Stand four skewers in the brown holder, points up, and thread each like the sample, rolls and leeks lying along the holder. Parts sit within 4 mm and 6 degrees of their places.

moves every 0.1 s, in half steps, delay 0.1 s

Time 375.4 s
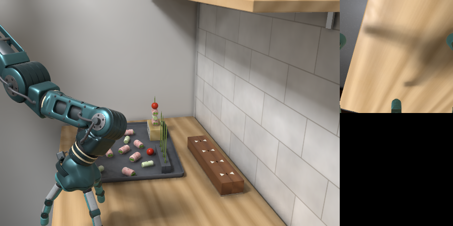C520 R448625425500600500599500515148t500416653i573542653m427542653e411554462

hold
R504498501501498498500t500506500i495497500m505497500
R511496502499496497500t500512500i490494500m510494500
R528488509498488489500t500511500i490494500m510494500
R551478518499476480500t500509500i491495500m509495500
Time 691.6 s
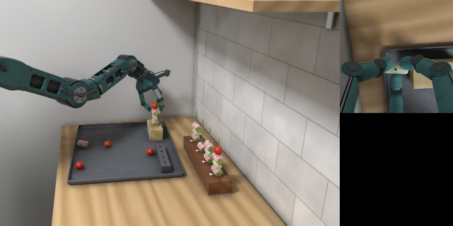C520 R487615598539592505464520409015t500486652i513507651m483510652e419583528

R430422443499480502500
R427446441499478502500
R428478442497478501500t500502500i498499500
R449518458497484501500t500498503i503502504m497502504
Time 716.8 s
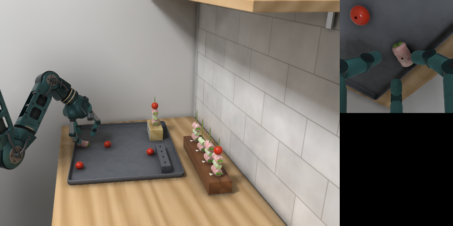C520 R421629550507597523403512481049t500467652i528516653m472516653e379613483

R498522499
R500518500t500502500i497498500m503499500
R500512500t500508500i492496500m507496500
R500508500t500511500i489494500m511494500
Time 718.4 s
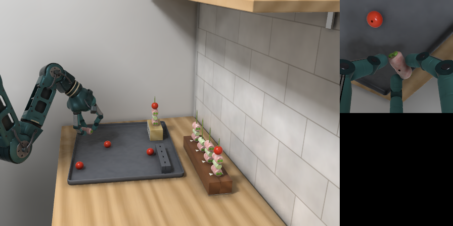C520 R427619551508597523401511488029t500476652i520512652m481511652e384611493

R618400507497532501500i496497498m501500500
R624402502497534501500i496496498
R623408496500534500500i496496498m501500500
R622432491500534500500i496496498m501500499
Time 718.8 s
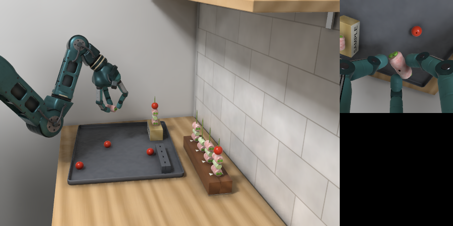C520 R451598552512597519401510511029t500477652i520512652m481511652e404597512

R623458486498534499500i495496498m501500499
R623482479498534499500t500502499i495495498m502500499
R622496474499532497500t500503499i494495497m503499499
R619502467499532497500i494495497m502499499
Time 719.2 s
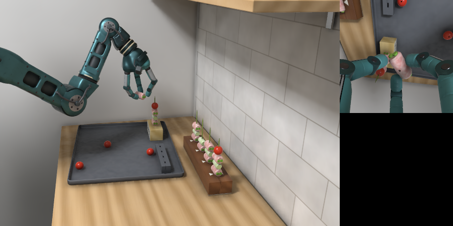C520 R478587549515598515407509535029t500477652i520512652m481511651e422583516

R617502463499534497500i494495497
R616502457499534497500i494495497
R615502452499532497500i494495497m502500500
R609502446498532496500i494495497m502500500
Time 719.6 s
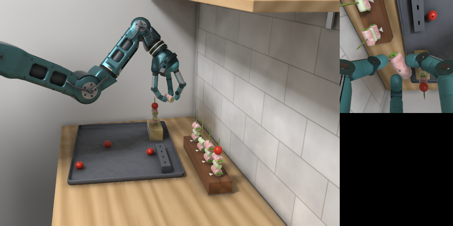C520 R506587539518598509420510559028t500477651i520511652m481511651e438567512

R604502442498532496500i494495498m502500500
R586506447499528497500i494495497m502500499
R568510457501522496500i495495497m502500499
R541518472501514496500i494495497m502500499
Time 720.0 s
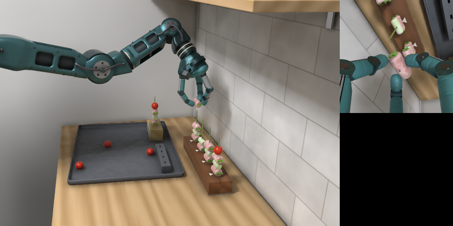C520 R525587528520598504433511573028t500477651i520511652m481511652e446553509

R521524487499506497500i495495498m502500500
R507520497t500502499i496496498m501501500
Rt500501499i497496498m500501500
Ri496496498m500501500
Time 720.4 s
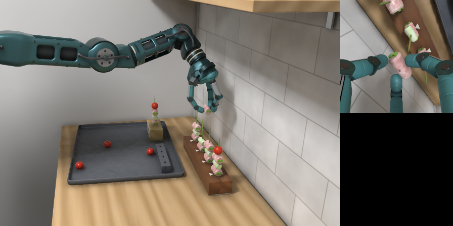C520 R531591524521598502438512578028t500477651i520511652m481511652e449546507

Rt500501500i496496498m500501500
Ri496496498m500501500
R498502499i496496498m501501500
R495504497502502501500i496496498m501501500
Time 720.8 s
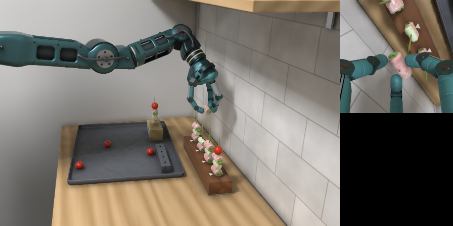C520 R531591524522598502438512578029t500477652i520511652m480511652e449547507

R490506493503502502500i497496498m501501500
R487506491504500505500i497496498m501501500
R487506491i497496498m501501500
R492504494503500502500i496496498m501501500
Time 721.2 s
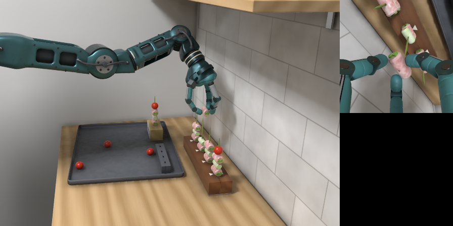C520 R529593523520598504438510578029t500477652i520512652m480511652e448551506

R496508499i496496499m501501500
R498508499i497496499m501501500
R500508500i497496499m501501500
R500508500i496496498m501500500
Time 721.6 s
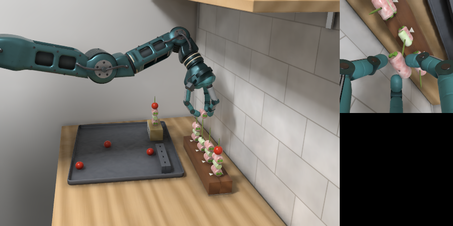C520 R527594522519598505438508578030t500477652i520512652m480512652e448554505

R500506500i496495498m501500500
Ri496495498m501500500
Ri496496498m501501500
Ri496496498m501501500
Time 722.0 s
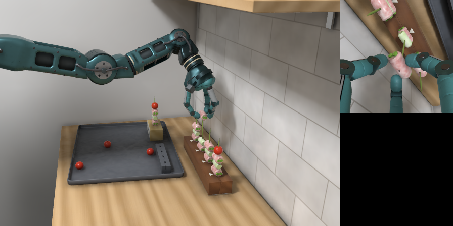C520 R528595522519598505438508578030t500477652i520512652m480512652e447554505

R500500500i497496498m501500499
R500508500i497496498m501500499
R500518500i497496498m501500499
R500538500i497496498m501501500
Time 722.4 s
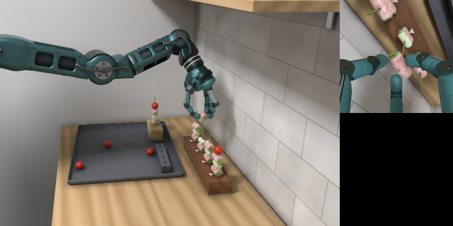C520 R528596522519598505438508578030t500477652i520512652m480512652e447555505

R503554499i496496498m501501500
R503562499i497496498m501501500
R500560500i497496498m501501500
R500546500t500502499i497496499m502500500
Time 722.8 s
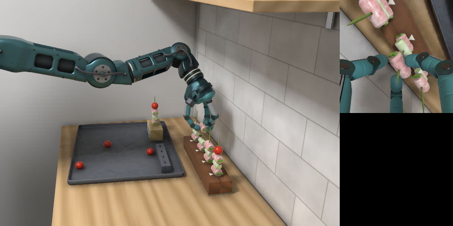C520 R528608522519598505438508578028t500477652i519511651m480512652e447557505

R500528500t500501500i498499500m503498499
R500512500500500500500t500498500i501500500m500500499
R500506500t500493501i506503501m495503501
Rt500491501i509505501m491505501
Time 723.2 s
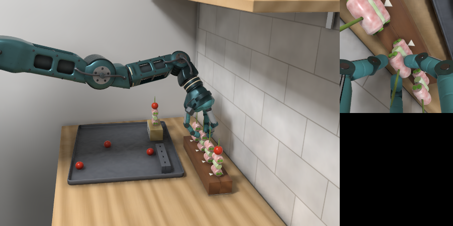C520 R528613522519598505438508578028t500476651i519511651m481511651e446558505

Rt500493501i508505501m492505501
hold
hold
hold
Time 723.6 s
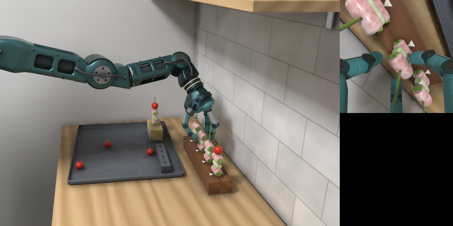C520 R528613522519598505438508578047t500468653i528516652m472516652e446558505

hold
R500492500
R500480500
R500454500
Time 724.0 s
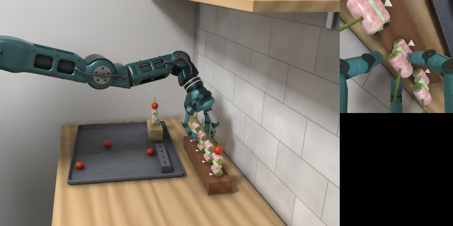C520 R528612522519598505438508578047t500468653i528516652m472516652e446558505

R497428501t500503500i498499500m502499500
R487414505500496500500t500505500i496498500m504498500
R470414509500490500500
R447432515500484500500i496498500m504498500
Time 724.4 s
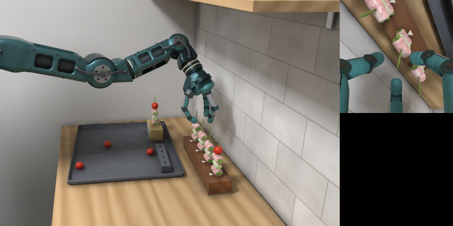C520 R526597523519598506437508577042t500472653i526515652m474515652e446557505

R425456522500478500500t500504499i496498499m504498499
R402478528498470499500t500501500i499500500m499500500
R387492532498466499500m500500501
R380500535500464500500m500500501
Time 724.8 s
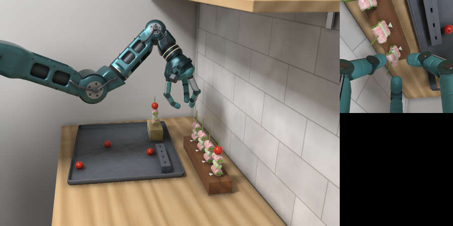C520 R509588528520598509424509564035t500475652i523513652m477513652e439570507

R380504535500462500500t500499500
R378520534500462500500
R378538534500462500500
R380564535500462500500
